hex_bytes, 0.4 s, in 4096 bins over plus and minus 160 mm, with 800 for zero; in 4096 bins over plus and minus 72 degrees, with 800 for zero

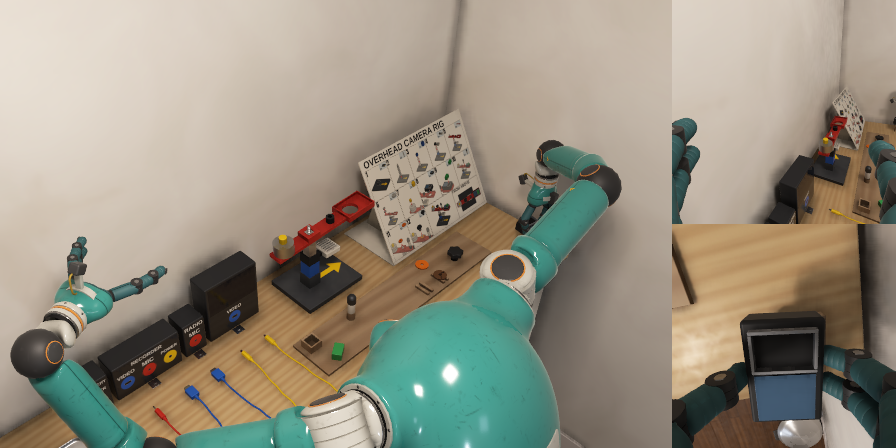R 568 1213 1528, 1 100 -1, 81 0 59, 49, tips 0 -33 145, 12 34 146, -12 34 146. L -357 824 926, 27 7 96, 95 12 -27, 126, tips 0 75 145, 12 -74 147, -12 -74 147. Base. Camera 1297, 1 62 78, 100 -2 0

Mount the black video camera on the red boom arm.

9C94935C37F080B966B93800800800800800800800800800800800800800800800000800800800800800800800800800800800800
